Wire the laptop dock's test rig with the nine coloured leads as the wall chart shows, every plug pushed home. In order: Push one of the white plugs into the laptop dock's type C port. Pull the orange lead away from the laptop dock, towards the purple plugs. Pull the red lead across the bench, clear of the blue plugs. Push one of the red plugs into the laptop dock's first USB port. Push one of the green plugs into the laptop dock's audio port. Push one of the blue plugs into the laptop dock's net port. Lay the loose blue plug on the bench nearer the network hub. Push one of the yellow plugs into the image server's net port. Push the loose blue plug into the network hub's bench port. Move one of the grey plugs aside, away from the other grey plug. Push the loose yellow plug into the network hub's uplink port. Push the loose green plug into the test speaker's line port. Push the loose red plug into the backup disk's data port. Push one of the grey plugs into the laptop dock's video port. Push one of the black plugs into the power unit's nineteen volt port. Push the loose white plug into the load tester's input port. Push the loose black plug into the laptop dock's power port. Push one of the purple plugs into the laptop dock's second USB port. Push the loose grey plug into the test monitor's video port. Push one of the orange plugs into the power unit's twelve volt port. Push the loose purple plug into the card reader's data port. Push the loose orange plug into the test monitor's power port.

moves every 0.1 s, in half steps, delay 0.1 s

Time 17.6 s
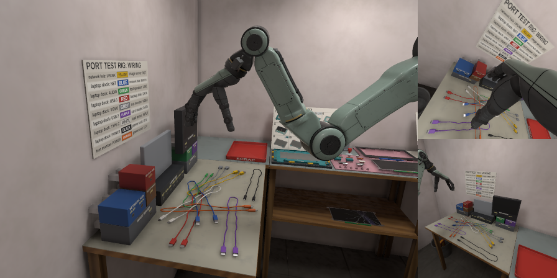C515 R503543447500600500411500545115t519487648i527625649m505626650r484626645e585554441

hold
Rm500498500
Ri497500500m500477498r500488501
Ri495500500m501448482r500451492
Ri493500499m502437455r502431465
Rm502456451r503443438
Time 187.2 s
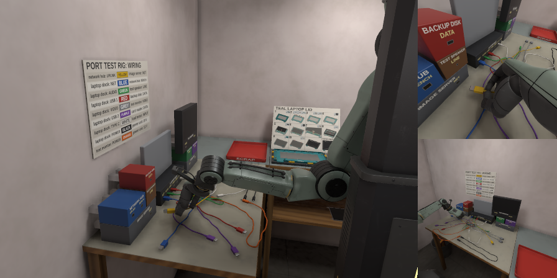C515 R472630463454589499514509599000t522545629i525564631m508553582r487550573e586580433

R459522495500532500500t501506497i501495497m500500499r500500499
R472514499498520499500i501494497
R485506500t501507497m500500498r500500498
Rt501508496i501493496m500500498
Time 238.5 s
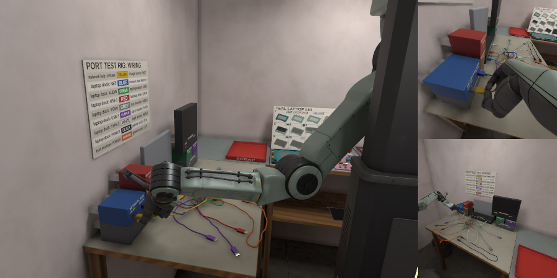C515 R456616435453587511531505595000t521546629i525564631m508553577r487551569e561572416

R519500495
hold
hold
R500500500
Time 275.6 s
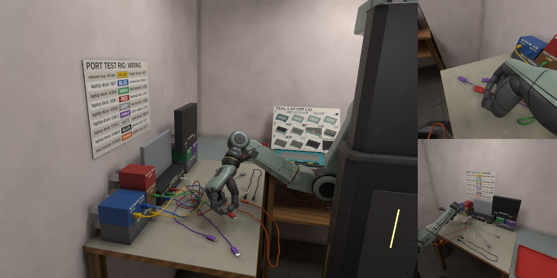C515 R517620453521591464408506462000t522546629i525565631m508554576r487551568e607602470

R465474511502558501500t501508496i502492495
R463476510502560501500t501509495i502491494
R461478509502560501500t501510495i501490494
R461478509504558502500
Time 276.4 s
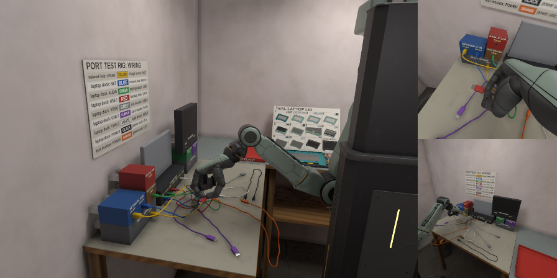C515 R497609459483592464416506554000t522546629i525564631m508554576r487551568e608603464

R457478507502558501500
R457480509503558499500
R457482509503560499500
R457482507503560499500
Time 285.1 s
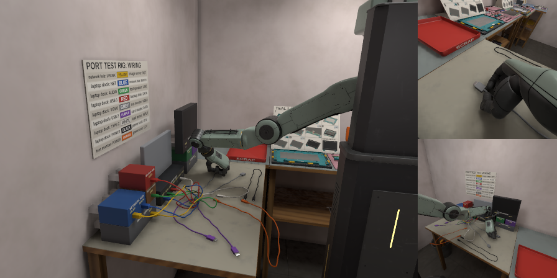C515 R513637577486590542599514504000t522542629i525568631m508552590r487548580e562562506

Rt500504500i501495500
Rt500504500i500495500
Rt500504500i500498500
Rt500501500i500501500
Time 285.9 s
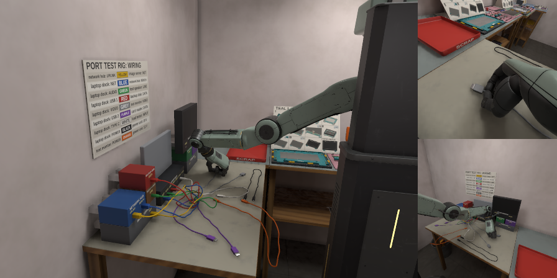C515 R513637577486590542599514504000t522546629i525564631m508552587r487548577e562562506

Rt501506497i501494497m500500496r500500497
Rt501505497i501495497m501500496r500500497
Ri501495498m500500496r500501497
Rm500500496r500501497
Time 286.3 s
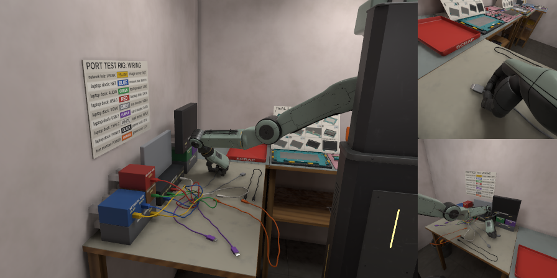C515 R513637577486590542599514504000t522546629i525564631m508552582r487548573e562562506

R500498500m500500496r500501497
R500492500m500500497r500501497
R500486500
R500478500m500501498r500501498
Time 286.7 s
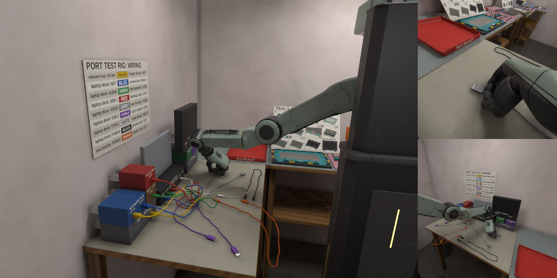C515 R513636577486590542599514504000t522545629i525563631m508552578r487550569e563563505

R500472500
R500470500
R500476500
R500482500
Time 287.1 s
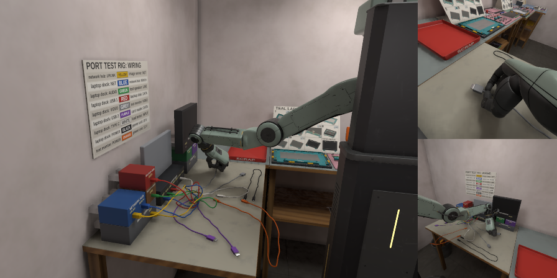C515 R513630577486590542599514504000t522545629i525563631m508553576r487551568e564565505

R500488500
hold
hold
hold
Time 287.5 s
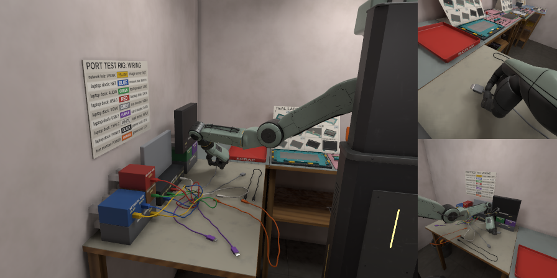C515 R513628577486590542599514504000t522545629i525563631m508553576r487551568e564565504

R494496493500496500500
R489492484500490500500
R485488478500476500500
R483484475500464500500
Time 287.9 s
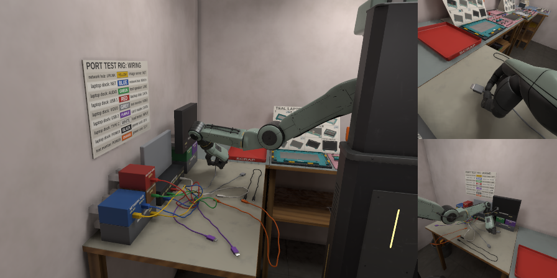C515 R510626574480590539598514517000t522545629i525563631m508553576r487551568e566569501

R482486472500456500500i501495497m500501500r500501500
R482488472500446500500t501507496i501494496
R482492472503440499500t501508496i501493496
R481494474503440499500t501509495i502492495
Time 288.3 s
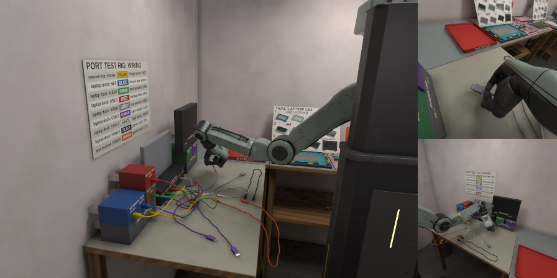C515 R505623567467590528582513555000t522546629i525563631m508554576r487552568e575582493

R481496474502440501500t501510495i502491495
R480498476502440501500i502490494
R482500477503440499500
R481500479503440499500
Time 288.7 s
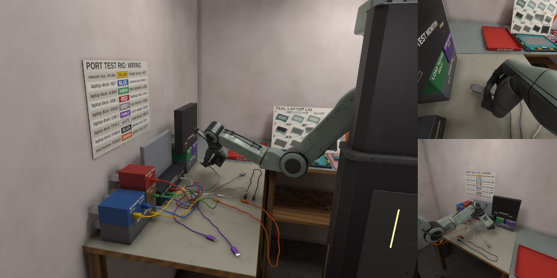C515 R501623562459590514554512583000t522546629i526563631m508554576r487552568e585590488

R483502479502440501500t501511494
R484502482502440501500
R485502480502440501500
R485502480504440502500
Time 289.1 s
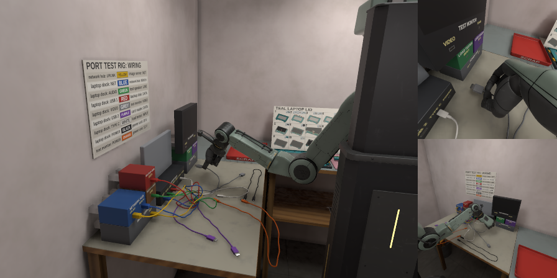C515 R496623556458591493505509599000t522546629i526563631m508554576r487552568e593594487

R481502474504446502500
R472500459504460502500
R466496439503484499500
R463490420502512495500t501509495i501491495
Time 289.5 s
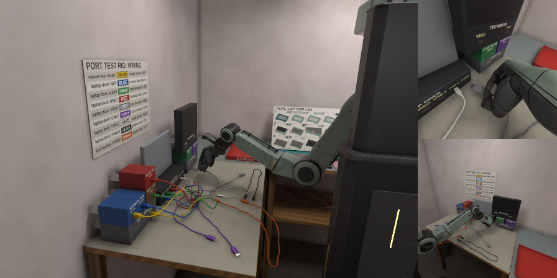C515 R490623545461591487484507598000t522546629i525563631m508554576r487552568e595596485

R464488414503530493500t501508496i501492496
R468496418501536494500t502509495i502491495
R472514429500538496500t501510495i502490494
R475536439498534495500t502511494
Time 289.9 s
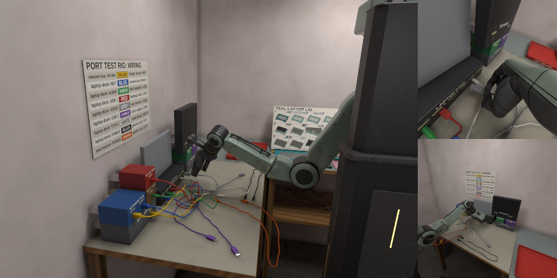C515 R483624528463593498511506599000t522546629i525563631m508554576r487552568e587593477

R478546451498526495500
R482538470499518497500
R489524486
R493510495498502499500t501510495i502491494
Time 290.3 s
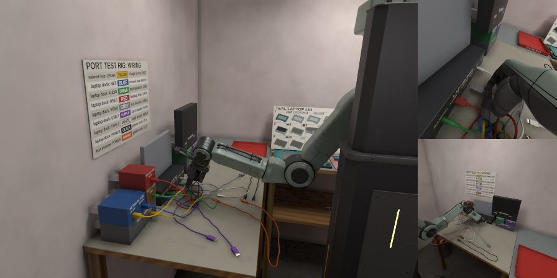C515 R480631522465594502522506597000t522546629i525563631m508554576r487552568e581590474

R498504499t501509496i502492495
Rt501506497i501495497m500500499r500500499
hold
hold
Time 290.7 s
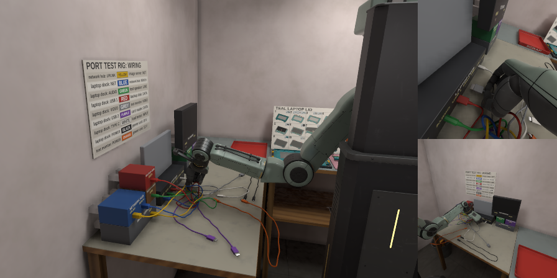C515 R480632522465594501522507597000t522546629i525563632m508554575r487552567e580590474

R494500499500506496500m500500501r500500501
R487498499501510492500
R485496500501506492500i501494497
R486498502500504496500
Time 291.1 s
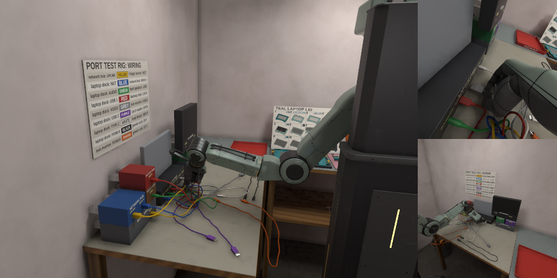C515 R477631522470595503527505596000t522546629i525563632m508554576r487552568e575586474

R488500503
R488498503
hold
Rt502507497i502493496
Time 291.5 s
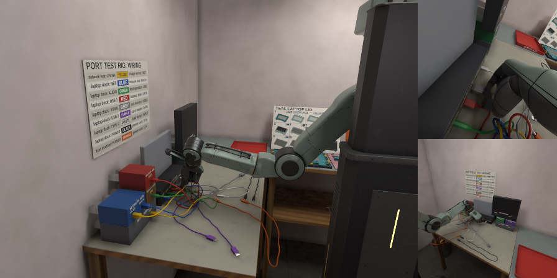C515 R476631523470595503528505596000t521546629i525564632m508554576r487552568e572584474

R496500500t502508496i502492495
Rt502509495i502491494
Rt502510495i501490494
R496498500500500504500t502511494i501489493
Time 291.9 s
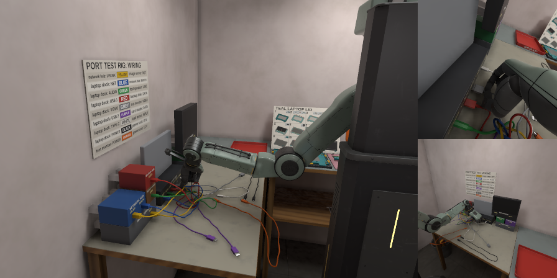C515 R476632523470595503528505596000t521546629i525564632m508554576r487552568e572584474

R498500499501500507500
R498500499500500509500
R497500501500500509500
R497500501500502509500
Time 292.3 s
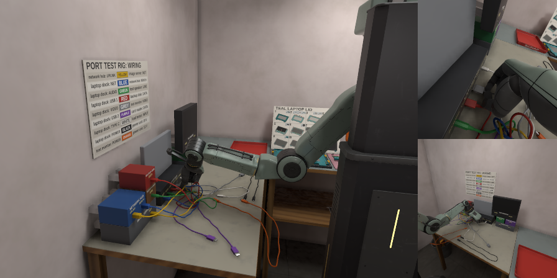C515 R475632523465593504528507596000t520546629i525564632m508554576r487552568e575586474

hold
R497500501501500503500
hold
hold
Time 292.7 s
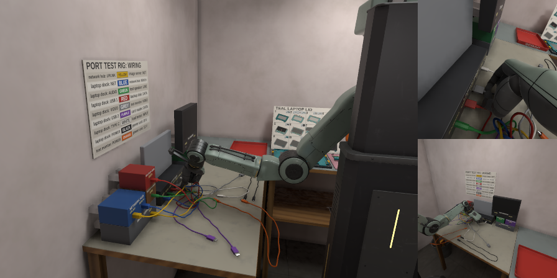C515 R475632523462593504528507596000t520546629i525564632m508554576r487552568e576587474

hold
R489496500499502502500t504516491i504484489
R483494499t505523485i505478483
R479494502499502502500t506524485
R479496504i506477482
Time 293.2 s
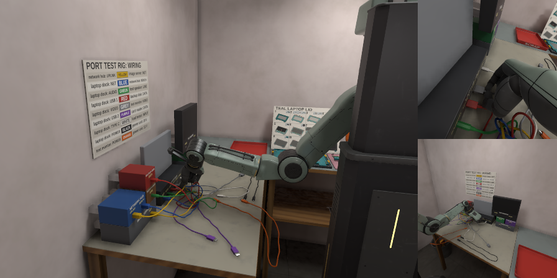C515 R474631523462592504530508595000t520547629i525564632m508554576r487552568e575586474

R479496504
R484496502
hold
hold
